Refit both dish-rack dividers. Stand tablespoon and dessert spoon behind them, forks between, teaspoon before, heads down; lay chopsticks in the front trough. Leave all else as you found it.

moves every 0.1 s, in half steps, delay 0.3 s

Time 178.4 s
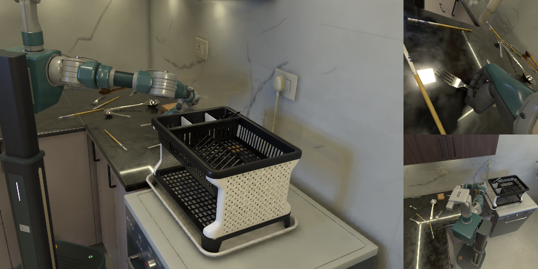C524 R469690674497600492405500530000t518536606i519554608m507544568r490540560l479539555e470607605

R495420495500502500500
R493408486502506499500m500501498r500501498l500501498
R489408470505514497500
R481414437512528495500
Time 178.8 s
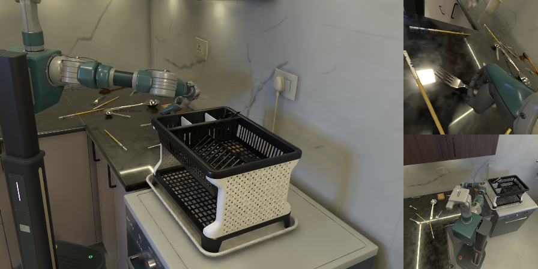C524 R469681674497600492405500531000t517536606i519553608m507544565r490541559l479541553e470606603

R473420409517540490500t501505498m500500499r499501499
R470422396518548486500e426470333
R472424396518550484500e404480340
R476426397516550483500
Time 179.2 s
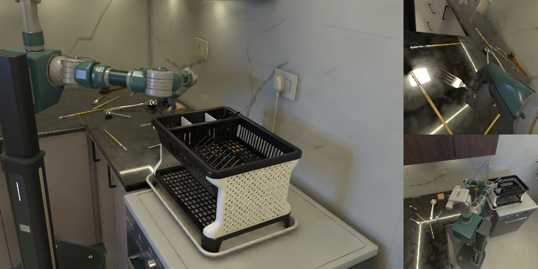C524 R467662665500600499411501545000t517536606i519553607m507545564r490542557l479541552e467600587

R482426399515550481500i500498500r500501499l500500499
R488424400512552478500
R493426405509550480500
R497442429506538483500
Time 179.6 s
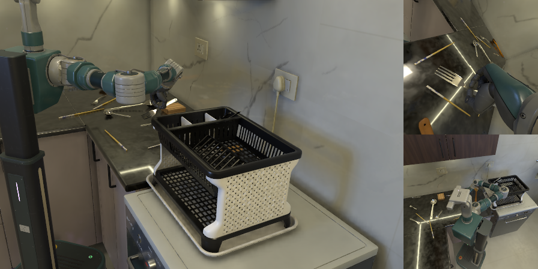C524 R463646643515598509433503574000t518535607i519552607m507545563r490542557l478541552e447594551

R501462453503526488500e434512469
R504472468502520490500e467572482
R504472468502520490500e490626498
R502470466500520490500t500506496e505636512
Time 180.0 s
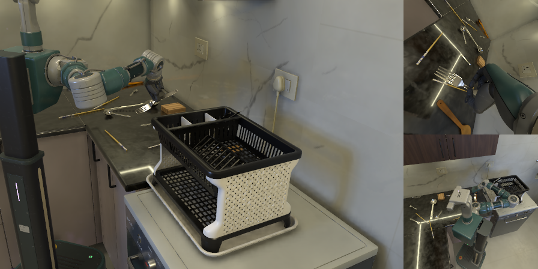C524 R462632625532594509461505592000t518535607i519552607m507545563r490543556l478541551e420591531

R506456450499530485500e510626525
R513436431499544479500e511602530
R521422417498554475500e523570532
R527418416494556474500e542536531
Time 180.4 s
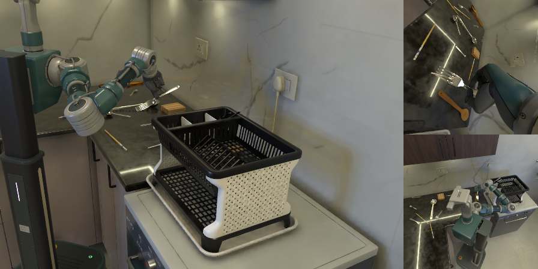C524 R464625617540591505476505597000t517535607i519552607m507545563r490543556l478541551e415612530

R534420420492556475500e534492513
R542420424490554475500e515456491
R548426423485554476500e504440483
R556436425483556477500e502442482
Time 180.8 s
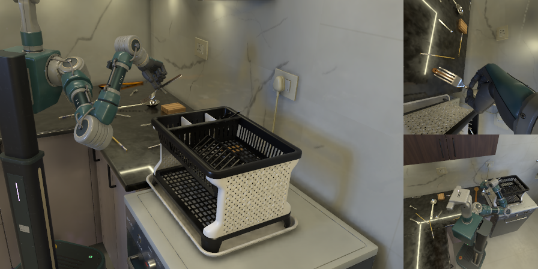C524 R470609598555583486516507598000t517535607i519552607m507545563r490543556l478541551e419629537

R565458430481556477500e496452484
R572482433477556478500e495462488
R580496433476556482500
R586502435473556483500
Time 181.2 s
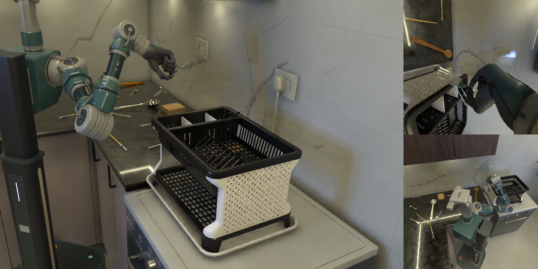C524 R481594580555571456555508583000t517535607i519552607m507545563r490543556l478541551e421619534

R594504437473556485500
R597506440472554489500t501507495i500499500
R589506450475546492500
R571508464479534495500e546468524
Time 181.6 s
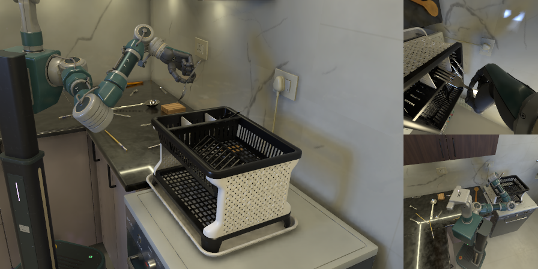C524 R498593564538554425585510551000t517535607i519552607m507545563r490543556l478541551e421610532

R540504481486520497500
R516500496
R501498504496500499500
hold
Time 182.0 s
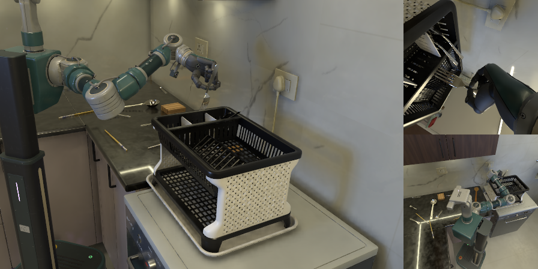C524 R514594553514541410597511520000t517536606i519553608m507545563r490543556l478541551e430601537

R499500504
Ri501495498
hold
hold
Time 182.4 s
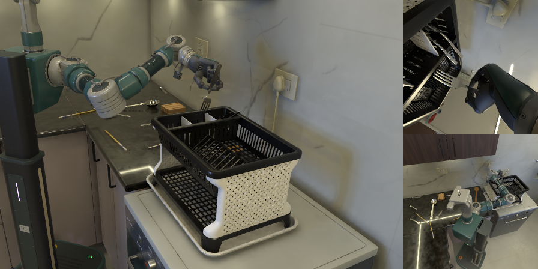C524 R515594553514539409598511519000t517536606i519554609m507545563r490543556l478541551e432600537

hold
hold
R499500506
Rt502505497
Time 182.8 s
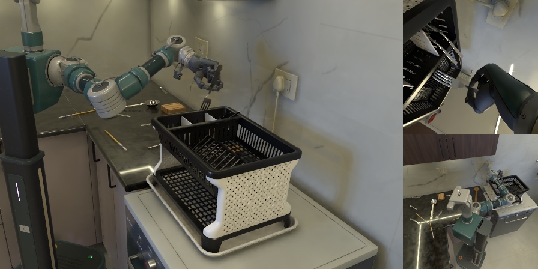C524 R515594553514539409598511519000t517537606i519554609m507545563r490543556l478541551e432600537

R499498506
R499498504
hold
hold
R499506506498502491500
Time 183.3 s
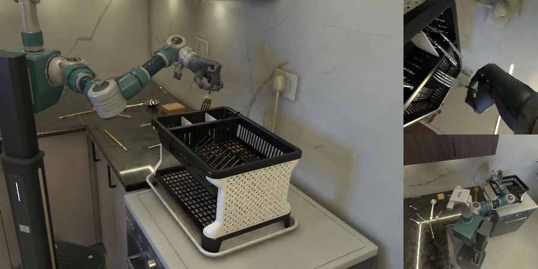C524 R515594553514539409598511519000t518536606i519554609m507545563r490543556l478541551e432600538

R502518509497508479500
R502538509497508479500
R502558509499504487500
R500568506
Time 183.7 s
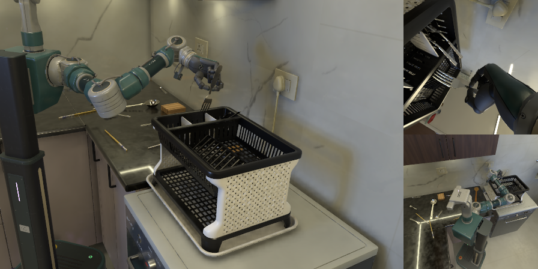C524 R516595553514538409598509519000t518536606i519554609m507545563r490543556l478541551e432600537

R499572506
R498568508e500522502
R500560508t500505498i501494496
R500550508
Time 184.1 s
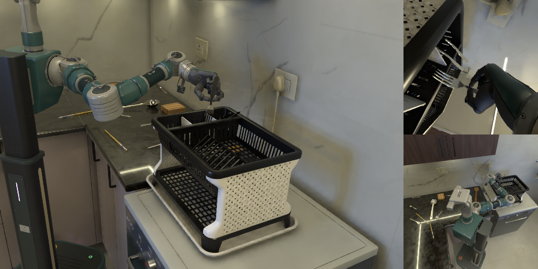C524 R516606554515536408599498515000t518536606i519554609m507545563r490543556l478541551e430603536

R499538506t500504498i501495497
R499520506t500502499i500498499
Rt500500499i500500501
R499500504t500499500i500502501
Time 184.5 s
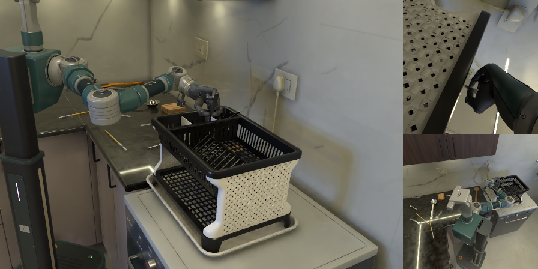C524 R517620555515536408599498515000t518536606i519554609m507545563r490543556l478541551e429606536

Rt500498499i500503500
Rt500497500
Rt500496500i499506500
R498498501t500494501i498512500m500499505r500498503l500500503
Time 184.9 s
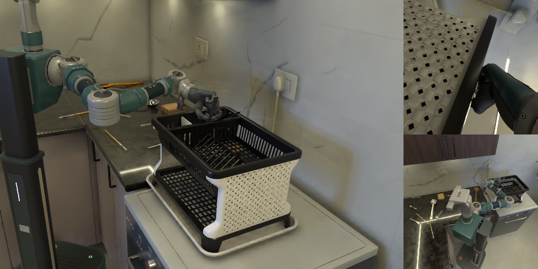C524 R517622556515536408599498515000t518535606i519554609m507545563r490543556l478541551e429607536

Rt500497501i498512500m500499506r500499503l500499503
Ri499510499m499500506r500498507l501498506
Ri500501499m499500506r500500504l501499504
Ri500497500m500499505r500500503l500500503
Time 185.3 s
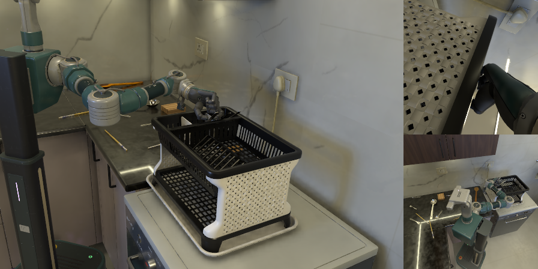C524 R517622556515536408599498515007t518531606i518560608m507545564r490543557l478541551e429607536

Rm500499504r500500502l500500502
Rr500500502
Rr500500502
Ri500499500r500500502l501500501
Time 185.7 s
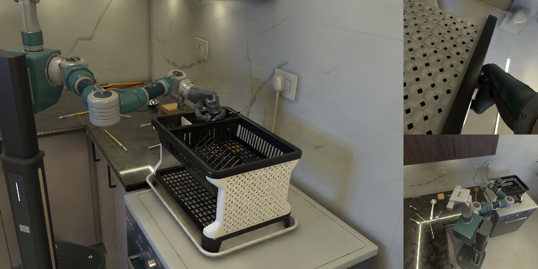C524 R517622556515536408599498515011t518530607i517567607m506544572r490541562l478540557e429607536

hold
R497494505r500499501
R496482516
R495468528
R496460534
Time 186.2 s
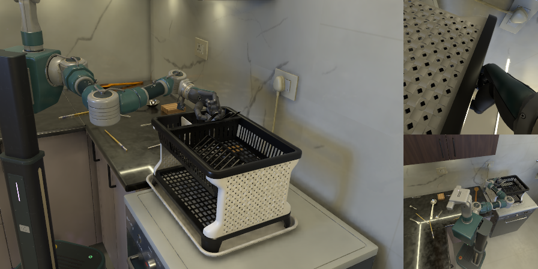C524 R517622556515536408599498515009t518530607i518564608m506543574r490541565l479540559e429607536

R496454534t500499500i500501500
R495442528
R496436517e523494516
R496446507t500499500
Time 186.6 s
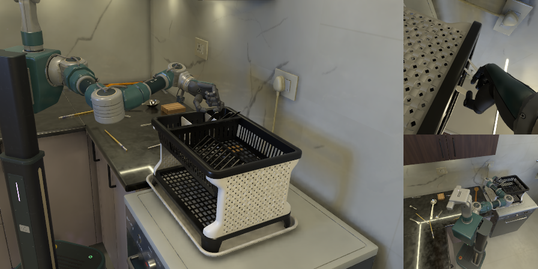C524 R516615561515536408599498515009t518530607i518564608m506543574r490540566l479540559e432605538

R497464503
R500482502
hold
R498498501
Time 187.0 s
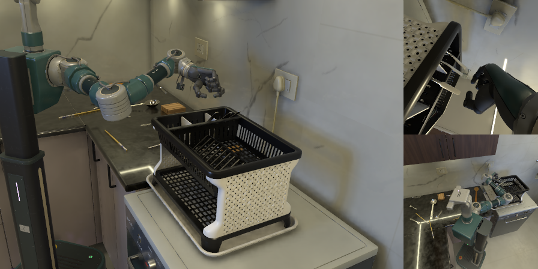C524 R515603564515536408599498515011t518529606i518565608m506543574r490540566l479540559e436604541

hold
B500500501
B500500508
B500500520
B500500534
B500500545
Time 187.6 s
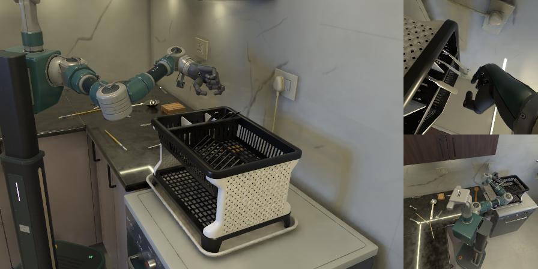C524 R515602564515536408599498515011t518528606i518565608m506543574r490540566l479540559e437603541

B501500555
B501500563
B501500570
B500500574
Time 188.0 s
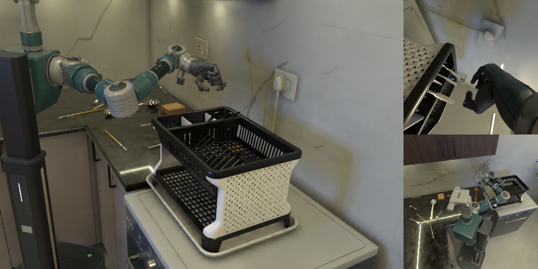C524 R519602579523536410597498524011t518528606i518565608m506543574r490540566l479540559e442603550

B500500577
B500500577
B501500576
B501499572
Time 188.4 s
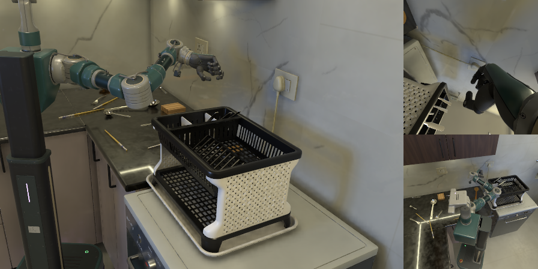C524 R520602616541536416590498543011t518528606i518565608m506543574r490540566l479540559e451603572

B500499566
B500500558
B500500549
B500500539
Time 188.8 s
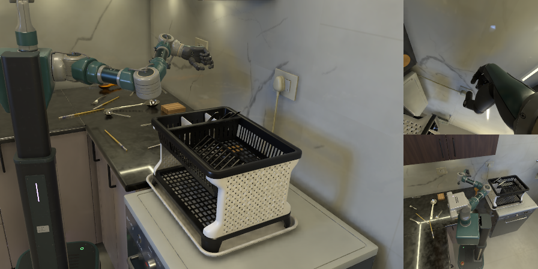C524 R513602657559536427578498562011t518528606i518565608m506543574r490540566l479540559e456603598

B500500527
B501500514
hold
hold
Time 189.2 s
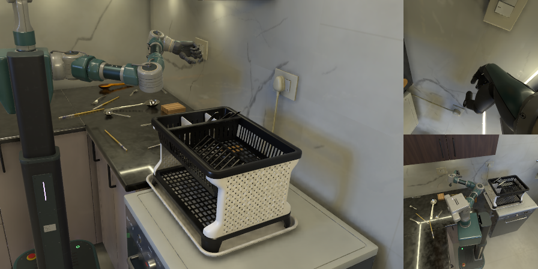C524 R503602683569536437568498573011t518528606i518565608m506543574r490540566l479540559e456603615

hold
hold
hold
hold
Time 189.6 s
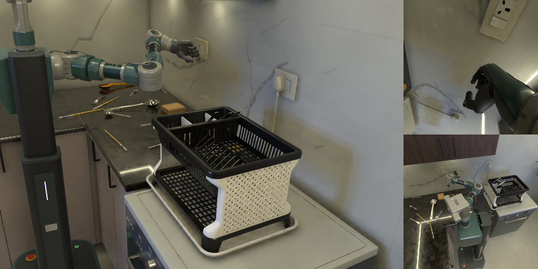C524 R501602687571536439566498575011t518528606i518565608m506543574r490540566l479540559e456603618

R488508522501494502500
R480518549505486505500
R469530577508476510500
R460538593509470513500
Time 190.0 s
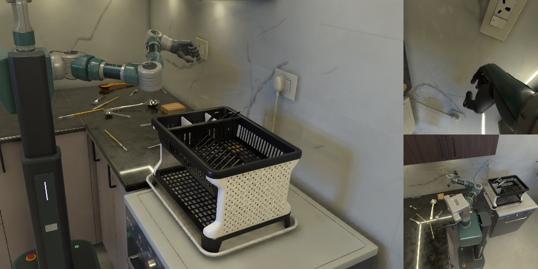C524 R501602687571536439566498575011t518528606i518565608m506543574r490540566l479540559e456603618

R456540600509468513500e506518543
R455542600509466515500
R451544599508466516500
R447544596508466518500
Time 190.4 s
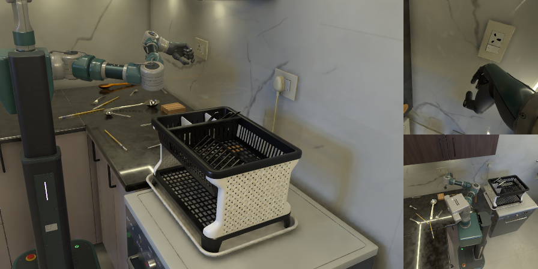C524 R495610704577545455551499586011t518528606i518565608m506543574r490540566l479540559e457604625

R444544593506464518500e501510535
R442544591506462518500e500512535
R439546588503462519500
R434548584503462521500
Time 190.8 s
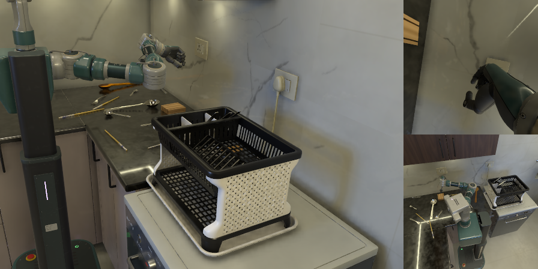C524 R484620726579556477528499596011t518528606i518565608m506543574r490540566l479540559e457606634

R431548580501462521500
R427548577501462521500e497502538
R424548574499462520500
R421548571497460520500
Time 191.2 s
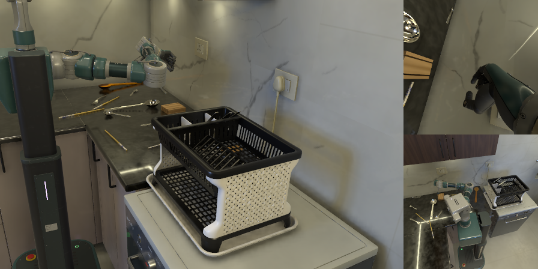C524 R471631746574568500501499600011t518528606i518565608m506543574r490540566l479540559e457607642

R418550566495460519500
R415550561495462519500
R410548556493462519500e489492553
R407548551493460519500
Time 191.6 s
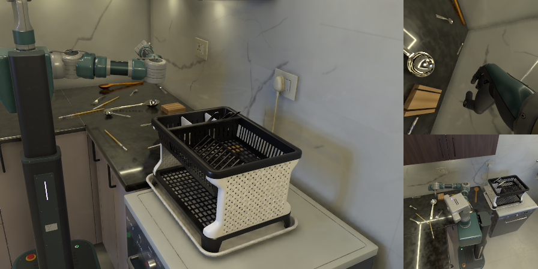C524 R453642763560578517473500596011t518528606i518565608m506543574r490540566l479540559e456606651

R406548547491460518500
R403548542490462516500
R400548537488462516500
R397548532488464516500
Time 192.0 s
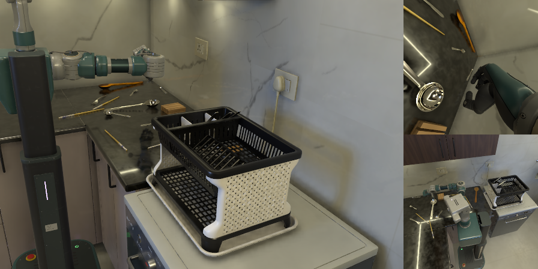C524 R433653775542586527447500585011t518528606i518565608m506543574r490540566l479540559e454604663

R396546530486464513500
R393546525486464513500
R390544520485464511500
R391544514485464511500e439504578
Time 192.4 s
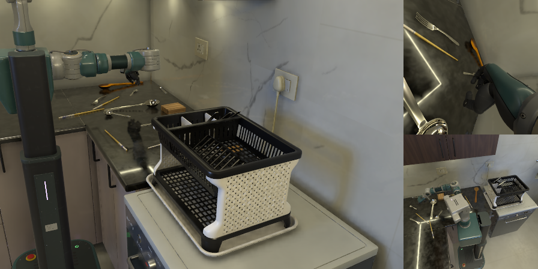C524 R411665784525593527426500567011t518528606i518565608m506543574r490540566l479540559e447601678

R388544511485466509500e430512575
R388540509486468507500
R388542503484468506500
R395538501484468506500
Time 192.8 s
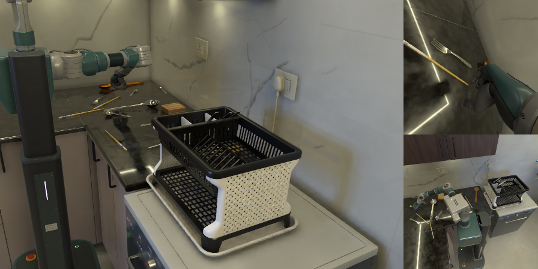C524 R388675788511597521411500545011t518528606i518565608m506543574r490540566l479540559e435601695

R414532497488474505500
R437522497493482502500
R468510496496492501500
hold
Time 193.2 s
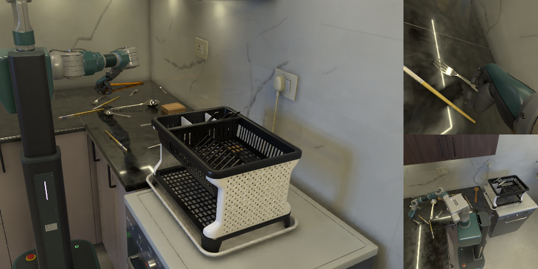C524 R364684789503599511403500522011t518528606i518565608m506543574r490540566l479540559e418607708

hold
hold
hold
hold
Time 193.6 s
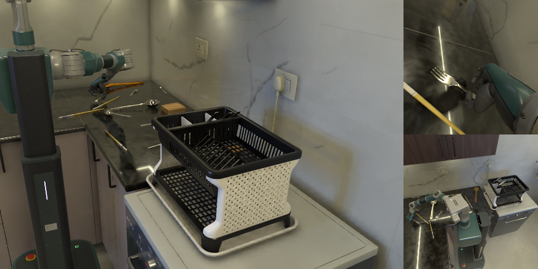C524 R358686788501600508401500517011t518528606i518565608m506543574r490540566l479540559e411611712

hold
hold
R501498494
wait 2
R501498496
hold
